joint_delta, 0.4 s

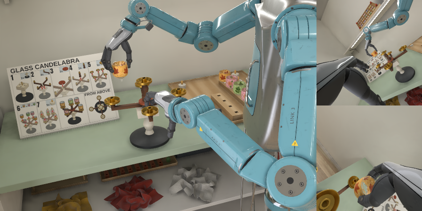R joints 54 22 -22 83 46 -87 -11, 589 -199 300, 0 0 -100, 82 57 0, 50, tips 15 13 124, 24 78 125, 7 78 125. L joints 4 46 -24 134 45 -35 -2, 389 107 254, 38 -42 -83, -55 61 -56, 96, tips 15 12 123, 21 -106 124, 4 -106 125. Torso joints 418. Base. Camera 195 1049 763, 18 -88 -44, -98 -17 -8

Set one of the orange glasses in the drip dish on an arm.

R523431462394457576488485t501511499i499494499m500495499 B500500500
